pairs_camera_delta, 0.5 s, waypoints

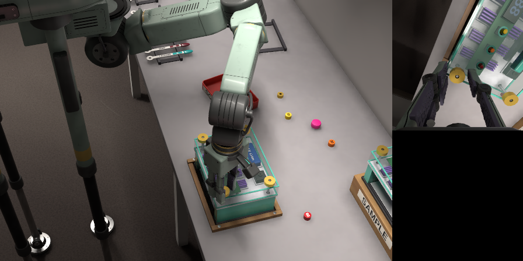R 63 129 1264, 0 68 73, 74 -49 46, 33. Base. Camera 1135, 0 -68 -73

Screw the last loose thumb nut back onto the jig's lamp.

position x=+1 y=+0 z=+0 rotation rx=+0.1 ry=-43.3 rz=-45.9 | base forward=+0 left=+0 turn_left=+0.0
